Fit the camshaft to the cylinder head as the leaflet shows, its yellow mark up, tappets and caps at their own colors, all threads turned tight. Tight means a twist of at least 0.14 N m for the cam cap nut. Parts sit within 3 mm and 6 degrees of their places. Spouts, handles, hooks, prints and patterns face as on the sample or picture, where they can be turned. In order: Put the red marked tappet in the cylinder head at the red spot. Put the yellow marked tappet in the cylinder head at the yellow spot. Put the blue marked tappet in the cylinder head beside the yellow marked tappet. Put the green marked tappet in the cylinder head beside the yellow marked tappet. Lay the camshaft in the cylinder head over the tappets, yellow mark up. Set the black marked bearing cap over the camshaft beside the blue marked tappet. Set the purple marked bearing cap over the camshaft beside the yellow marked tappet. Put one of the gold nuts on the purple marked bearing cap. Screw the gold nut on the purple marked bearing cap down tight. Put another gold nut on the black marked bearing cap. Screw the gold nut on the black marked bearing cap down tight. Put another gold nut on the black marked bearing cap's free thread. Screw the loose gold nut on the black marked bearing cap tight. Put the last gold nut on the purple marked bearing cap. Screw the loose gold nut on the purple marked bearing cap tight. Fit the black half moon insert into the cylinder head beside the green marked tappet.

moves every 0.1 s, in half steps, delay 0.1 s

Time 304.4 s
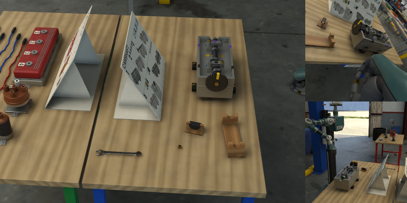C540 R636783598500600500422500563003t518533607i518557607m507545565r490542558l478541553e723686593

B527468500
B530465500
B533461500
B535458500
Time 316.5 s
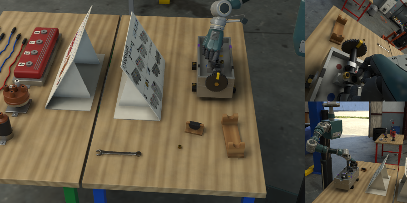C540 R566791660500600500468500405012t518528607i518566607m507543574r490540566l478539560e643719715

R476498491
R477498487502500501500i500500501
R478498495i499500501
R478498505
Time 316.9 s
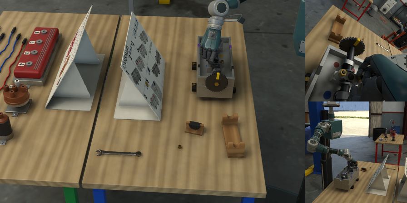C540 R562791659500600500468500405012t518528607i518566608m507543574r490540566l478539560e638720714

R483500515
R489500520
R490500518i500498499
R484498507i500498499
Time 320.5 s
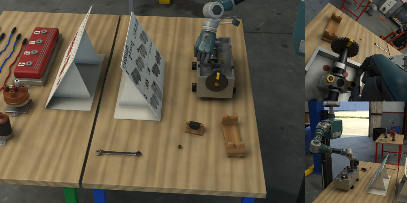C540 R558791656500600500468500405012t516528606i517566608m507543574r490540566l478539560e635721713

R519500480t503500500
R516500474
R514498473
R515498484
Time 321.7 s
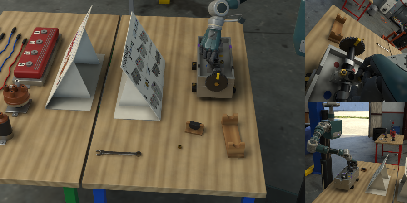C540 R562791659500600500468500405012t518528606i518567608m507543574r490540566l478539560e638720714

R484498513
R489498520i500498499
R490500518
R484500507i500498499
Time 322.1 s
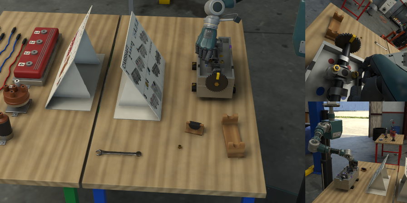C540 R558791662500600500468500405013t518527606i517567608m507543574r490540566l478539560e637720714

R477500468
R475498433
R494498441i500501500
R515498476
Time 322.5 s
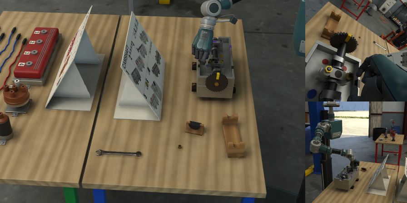C540 R554791655500600500468500405012t518527606i517566607m507543574r490540566l478539560e631722711

R526498503
R524500509
R523500501
R523500491
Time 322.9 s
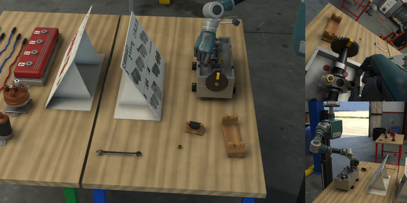C540 R558791656500600500468500405012t516528606i517567607m507543574r490540566l478539560e635721713

R521500481
R516500474t502501499i500499500
R514498473
R515498484t501502499
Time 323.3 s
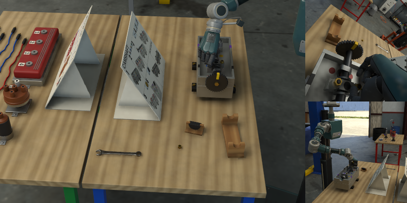C540 R562791653500600500468500405013t518527607i517566607m507543574r490540566l478539560e636721713

R524500525e528486510
R526500563t499500500e540478514
R510498554
R488498518
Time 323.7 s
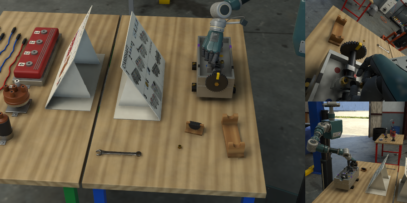C540 R566791660500600500468500405011t518528606i517566607m507543574r490540566l478539560e642718715

R476500491
R479500485
R486498491
Ri499501501
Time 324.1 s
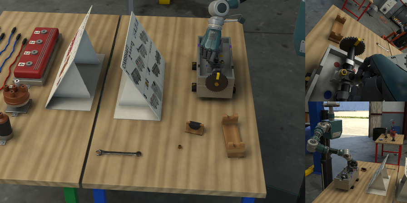C540 R563791659500600500468500405012t517528606i518566607m507543574r490540566l478539560e639719714

hold
hold
R490498502
R482498506
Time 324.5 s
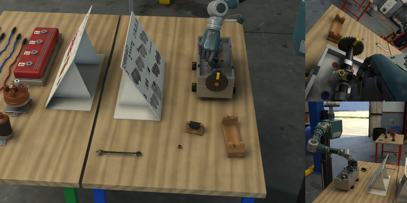C540 R562791659500600500468500405012t517528606i517567608m507543574r490540566l478539560e638719714

R481498513
R488500518i500498499
R490500518i500497499
R487500507
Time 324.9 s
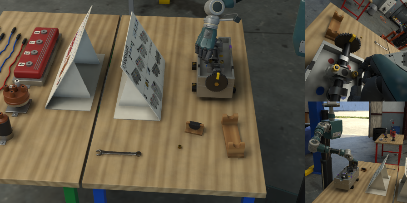C540 R558791662500600500468500405012t517528606i517567608m507543574r490540566l478539560e637720714

R478498467i500499500
R473498432i500501500
R493500442i500501500
R515500476
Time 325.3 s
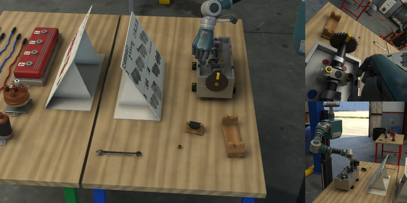C540 R554791655500600500468500405012t517528606i517566608m507543574r490540566l478539560e631722711

R526498503
R524498509
R524500502
R526500490t504499501e513492506
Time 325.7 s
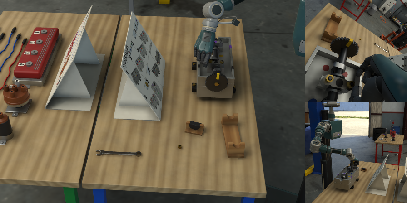C540 R557791655499600500468500405012t514528606i517566608m507543574r490540566l478539560e635721713

R524502481
R516500474t504501500
R514500473
R515500484t501502499
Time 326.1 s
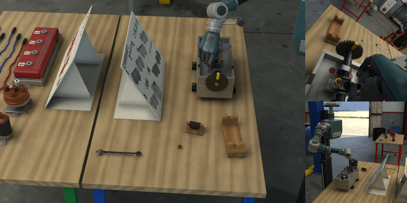C540 R562791652500600500468500405013t519527607i517566608m507543574r490540566l478539560e636720713

R525500526t500501500
R526498563t499500500
R508498553
R488500518
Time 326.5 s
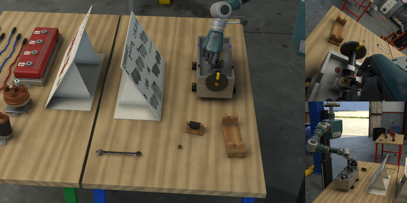C540 R566791660500600500468500405012t519528607i517566608m507543574r490540566l478539560e643718715

R476500491t499500500
R479500485
R477498494
R476498504
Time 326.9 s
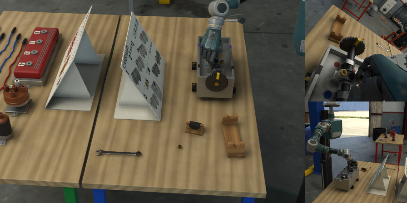C540 R562791659500600500468500405012t518528607i518566608m507543574r490540566l478539560e638720714

R481498513
R489498520
R490498518i500498500
R487498510
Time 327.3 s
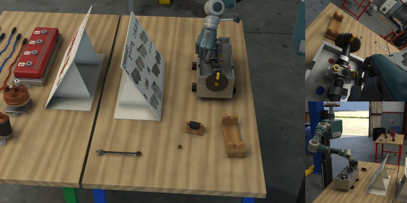C540 R559791662500600500468500405012t517528607i517567608m507543574r490540566l478539560e637720713

R486498486e480498496
R492500465
R512500463
R529498474
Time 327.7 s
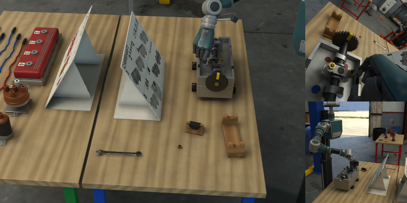C540 R556791659500600500468500405012t517528607i517566608m507543574r490540566l478539560e634720713

R526498487
hold
hold
hold
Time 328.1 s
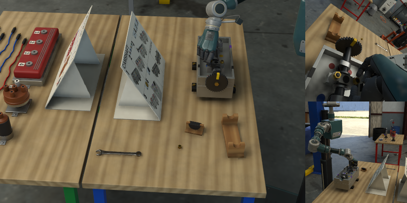C540 R560791657500600500468500405012t517528607i517566608m507543574r490540566l478539560e637720713

hold
hold
R519500492
R533500491
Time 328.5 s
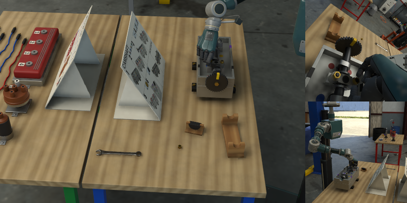C540 R560791657500600500468500405012t517528607i517566608m507543574r490540566l478539560e637719714

R536500506
R525498523
R504498521
R485500506
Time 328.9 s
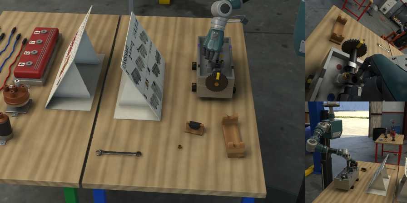C540 R566791660500600500468500405012t517528607i517566608m507543574r490540566l478539560e643718715

R477500494
R479498488
R478498495i500501500
R476498504
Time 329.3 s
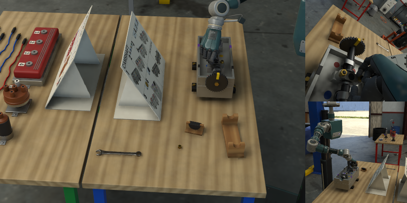C540 R563791659500600500468500405012t517528607i518566608m507543574r490540566l478539560e638720714

R481498513
R488498518
R489498520i500498499
R485498509i500498499
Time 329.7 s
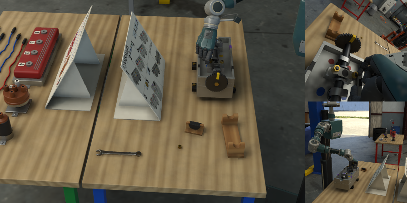C540 R559791662500600500468500405012t517528607i517568608m507543574r490540566l478539560e637720713

R477500468e468502492
R476500431
R493500442
R515498476
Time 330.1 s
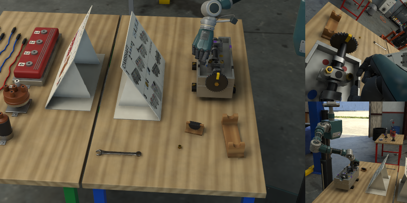C540 R554791655500600500468500405012t517528607i517566607m507543574r490540566l478539560e631721712

R526498503
R525500507
R526500500
R526500490t504500500
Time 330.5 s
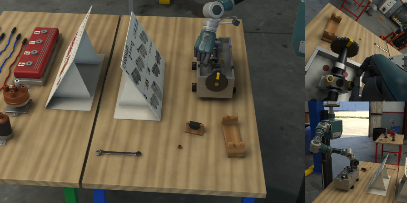C540 R558791655499600500468500405012t514527607i517566607m507543574r490540566l478539560e635720713

R521500481
R515500476t503502499
R513500475
R517500485
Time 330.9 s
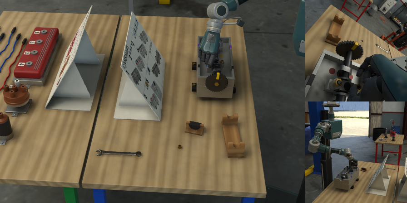C540 R562791652500600500468500405012t519527607i517566607m507543574r490540566l478539560e636720713

R525500526t499500500
R526498563
R508498553
R488500518t499500500
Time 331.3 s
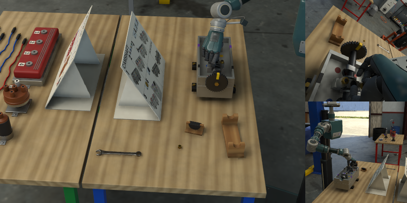C540 R566791660500600500468500405012t518528606i517566607m507543574r490540566l478539560e643718715

R476500491
R477498487e475498495
R477496494i500501501
R473496504i499502502
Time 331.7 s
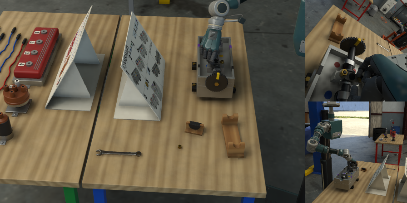C540 R563791659501600500469500405011t517528606i518565607m507543574r490540566l478539560e638719714

R475498515i499501501
R488500518
R490500518
R487498507i500499500
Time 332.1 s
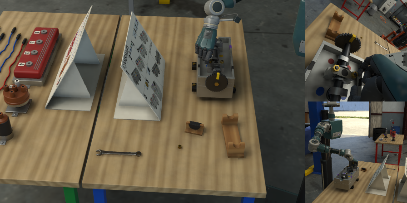C540 R558791662500600500468500405012t517528606i517567608m507543574r490540566l478539560e637719714

R478498467
R475498433
R493500442
R515498476
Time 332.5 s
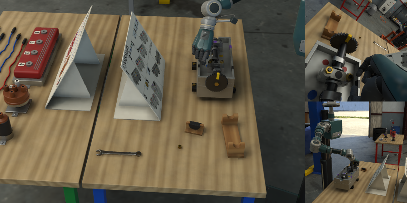C540 R554791655500600500468500405012t517528606i517566608m507543574r490540566l478539560e631721711

R527500502
R525500507
R524502502
R528500492t505499501
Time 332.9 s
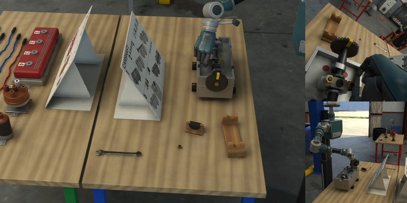C540 R557791655499600500468500405012t513528606i517566608m507543574r490540566l478539560e635720713

R525502482t506500500
R519502474t506501499
R514500473
R515500484e507494504
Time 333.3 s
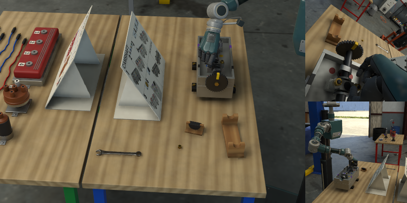C540 R562791652500600500468500405013t519527606i517566608m507543574r490540566l478539560e636720713

R525500526t499500500e530486511
R526498563t498500500e544482515
R511500553
R488500518
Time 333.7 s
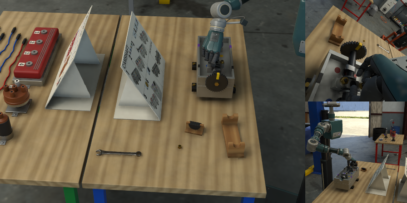C540 R566791660500600500468500405012t518528606i517566608m507543574r490540566l478539560e642718715

R476500491
R476498485
R478498492i500501500
R475498505
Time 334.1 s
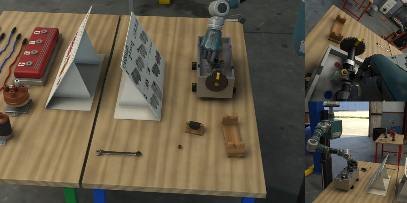C540 R563791659500600500468500405012t518528606i518565608m507543574r490540566l478539560e638719714

R480498515
R488498518
R489498520i500498499
R488498511
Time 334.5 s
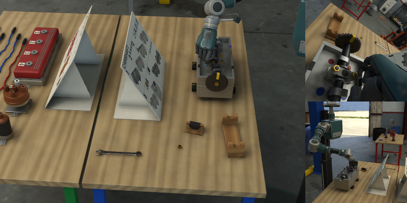C540 R558791662500600500468500405012t518528606i518567608m507543574r490540566l478539560e637719714

R487498487
R492500465
R512500463
R529500474
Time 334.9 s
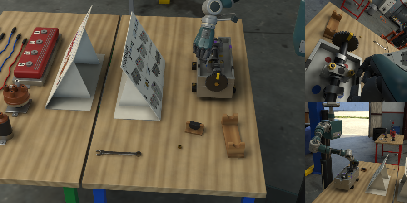C540 R556791659500600500468500405012t518528606i517566607m507543574r490540566l478539560e635720713

R526498487
hold
hold
hold
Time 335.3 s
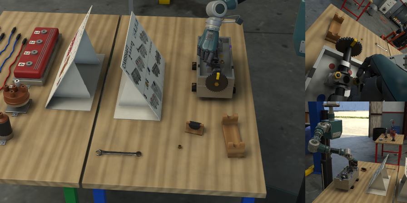C540 R560791657500600500468500405012t518528606i517566607m507543574r490540566l478539560e637720714

hold
R503500497
R503498497500482500500e487496497
R503496497500450500500
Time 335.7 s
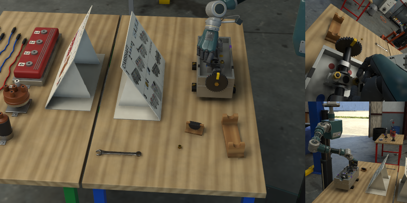C540 R560791657500600500469500405012t518528606i517566607m507543574r490540566l478539560e636720713

R498496496500422500500
R498498496500402500500
R499498494501394498500e409502462
R501498496501392498500
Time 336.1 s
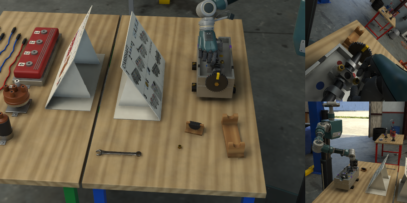C540 R560791657499600499527500404012t518528606i517566607m507543574r490540566l478539560e621721707

R503498497501390498500
R504498498501390498500e423488455
R503498497503390500500
R504498498503392500500
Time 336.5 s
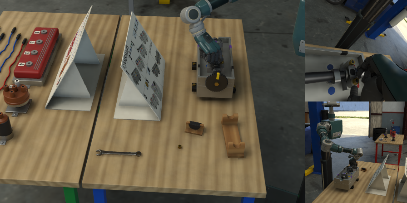C540 R560791657500600499588500452012t518528606i517566607m507543574r490540566l478539560e605719699

R504500498503398500500e450478467
R503500500503408500500e453460475
R501502498501432498500
R501500498501468498500
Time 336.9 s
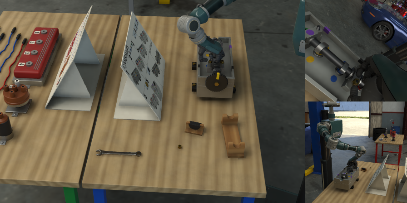C540 R561791657499600500598501521012t518528606i517566607m507543574r490540566l478539560e596713694

R501500498500492500500
hold
Rt500505500i501496500
hold
